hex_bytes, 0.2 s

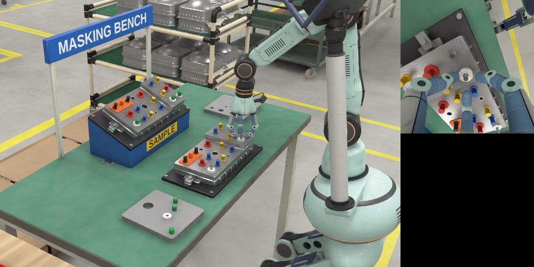R 176 844 1619, 1 100 0, 6 0 -100, 30, tips 0 -23 147, 20 12 147, -20 11 147. Base. Camera 949, 2 46 89, 100 -4 0

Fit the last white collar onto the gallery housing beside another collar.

72F9287668027FA7E5BF98007DE7FE82080C8007E58207FD800800800
